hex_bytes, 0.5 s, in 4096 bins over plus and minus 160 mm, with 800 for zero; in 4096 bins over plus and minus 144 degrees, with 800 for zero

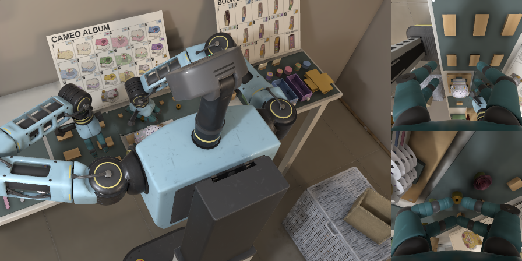R -45 1196 935, 13 95 30, -92 0 38, 10, tips 19 -12 109, 19 14 109, -19 6 110, -19 -7 109. L -187 1065 715, 16 98 8, -45 0 89, 70, tips 19 43 131, 19 -43 131, -19 -43 131, -19 43 131. Base. Camera 1204, 10 80 59, 99 -12 0

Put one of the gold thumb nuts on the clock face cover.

7BF7FF732800800800FFF80082D7E28007C17DF8007E77E180081B7DF800800800800800800605800800800800800800800800800800800800800800800
